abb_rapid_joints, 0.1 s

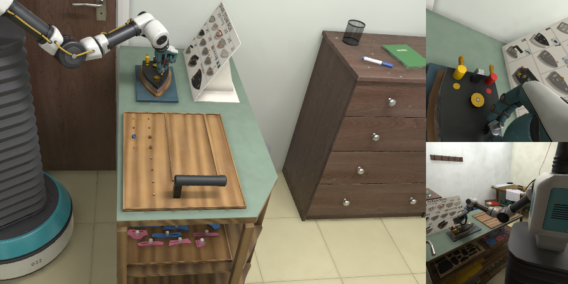R joints 37 13 70 30 -76 -31, 613 -281 82, -1 1 -100, 89 46 0, 15, tips 15 30 125, 24 60 126, 7 62 125, -10 43 56, -22 41 51. Torso joints 405. Base. Camera -380 -1543 979, 58 54 -61, 74 -66 13
MoveAbsJ [37.2,12.7,70.3,30.2,-75.9,-31.4], vmax, fine, tool0;
g_MoveTo 15.3;
Set_thumb [15.3,30.4,124.8];
Set_index [24.3,59.8,125.7];
Set_middle [6.7,61.6,124.9];
Set_ring [-9.9,43.1,55.6];
Set_little [-21.7,41.3,50.9];
Set_torso [405.4];
Set_base [0.0,0.0,0.0];

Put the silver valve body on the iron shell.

MoveAbsJ [36.9,12.7,70.1,30.1,-75.2,-31.7], vmax, fine, tool0;
g_MoveTo 0.6;
Set_thumb [17.7,46.6,120.4];
Set_index [22.2,51.9,123.5];
Set_middle [6.1,53.9,121.6];
Set_ring [-10.1,43.4,55.4];
Set_little [-21.3,41.3,50.9];
